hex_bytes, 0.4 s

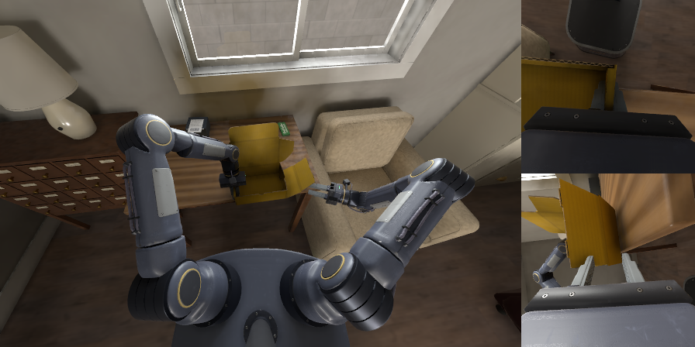R 234 692 405, -93 13 35, 12 99 -5, 47. L -115 719 382, 6 93 -37, -99 1 -14, 9. Base. Head 0 54. Camera 1505, 0 81 58, 100 0 0

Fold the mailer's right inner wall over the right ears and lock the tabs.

70458CB256A23267089168008008008047FC80AFFF800800800800800
